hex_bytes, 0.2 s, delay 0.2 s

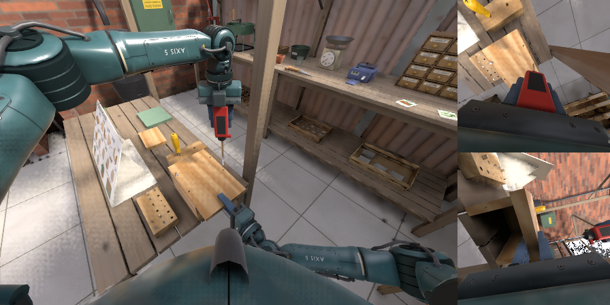R -24 503 293, -63 0 77, 0 -100 0, 18. L -23 288 429, 0 100 -1, 100 0 0, 42. Base. Head 0 44. Camera 633, 0 70 72, 100 0 0

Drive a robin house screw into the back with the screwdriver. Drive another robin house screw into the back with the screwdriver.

800800800800800800FFF7B0803838800800800B5D800800800800800
